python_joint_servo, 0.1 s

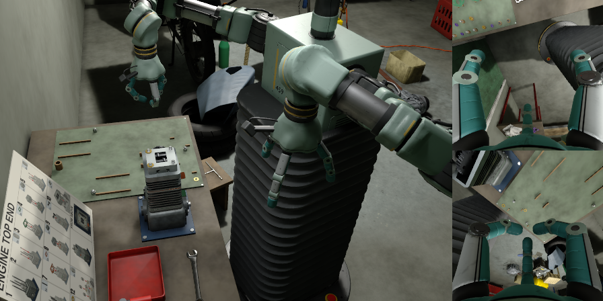R joints 104 51 -90 119 -116 117 -58, 417 -237 276, 0 0 -100, -6 -100 0, 20, tips 0 -18 133, 16 9 133, -16 9 133. L joints 126 63 -91 123 -109 135 -76, 339 301 386, 0 0 -100, 0 -100 0, 142, tips 0 82 147, 71 -41 147, -71 -41 147. Torso joints 380. Base. Camera 790 778 971, -41 -66 -63, -86 51 3
right.servo_j([1.817, 0.898, -1.564, 2.077, -2.026, 2.050, -1.006])
right.gripper.move(0.020)
right.move_thumb(0.000, -0.018, 0.133)
right.move_index(0.016, 0.009, 0.133)
right.move_middle(-0.016, 0.009, 0.133)
left.servo_j([2.197, 1.093, -1.592, 2.142, -1.900, 2.349, -1.318])
left.gripper.move(0.142)
left.move_thumb(0.000, 0.082, 0.147)
left.move_index(0.071, -0.041, 0.147)
left.move_middle(-0.071, -0.041, 0.147)
torso.move(0.380)
base.move(0.000, 0.000, 0.000)

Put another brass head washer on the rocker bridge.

right.servo_j([1.817, 0.893, -1.557, 2.091, -2.023, 2.052, -0.987])
right.gripper.move(0.023)
right.move_thumb(0.000, -0.021, 0.132)
right.move_index(0.018, 0.010, 0.133)
right.move_middle(-0.018, 0.010, 0.133)
left.servo_j([2.198, 1.094, -1.590, 2.144, -1.899, 2.349, -1.316])
base.move(0.000, 0.000, 0.001)
